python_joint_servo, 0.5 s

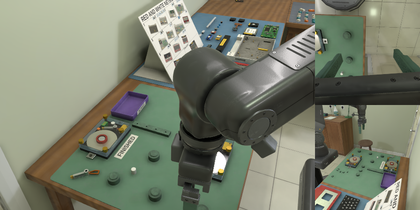R joints -48 21 91 0 68 41, 392 271 204, 0 0 -100, -13 99 0, 110. Torso joints 409. Base. Camera 320 574 616, 35 -73 -59, -91 -42 -2
arm.servo_j([-0.836, 0.364, 1.584, 0.002, 1.192, 0.709])
arm.gripper.move(0.110)
torso.move(0.409)
base.move(0.000, 0.000, 0.000)

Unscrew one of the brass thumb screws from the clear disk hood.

arm.servo_j([-0.582, 0.388, 1.486, -0.001, 1.271, 0.374])
